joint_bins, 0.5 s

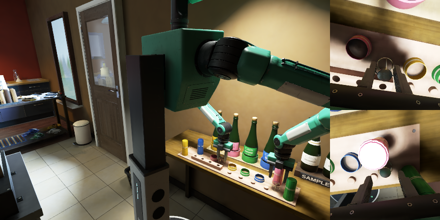R joints 65 45 -120 93 62 -46 47, 469 -291 73, 0 1 -100, 30 -95 -1, 54. L joints 54 16 -112 87 52 -62 106, 410 25 42, 0 1 -100, 30 -95 -1, 36. Torso joints 864. Base. Camera -431 -683 700, 49 82 -30, 85 -52 -2

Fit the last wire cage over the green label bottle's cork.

128 128 128 128 128 128 128 125 163 137 124 161 153 117 70 77 128 128 128 128
